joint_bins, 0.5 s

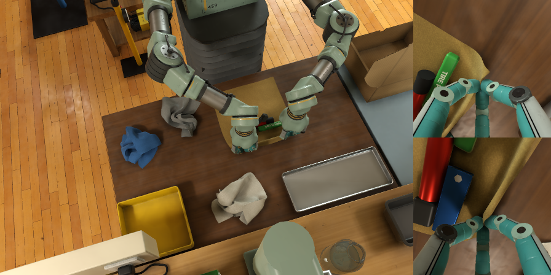R joints 101 12 -122 70 133 -78 80, 590 -79 816, 0 1 -100, 99 -11 0, 3, tips 0 -6 148, 9 7 148, -9 7 148. L joints 87 17 -90 70 121 -107 -32, 592 90 835, 0 0 -100, 50 87 0, 0, tips 0 6 147, 7 -7 147, -7 -4 142. Torso joints 279. Base. Camera 1037 -252 1953, -42 5 -91, 27 96 -7

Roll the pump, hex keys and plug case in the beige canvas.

128 128 128 128 128 128 128 50 128 147 116 105 114 110 148 117 110 128 128 128 128 128 128 128 37 128 128 128 128 128 128 128 128 128 128 128 128 128
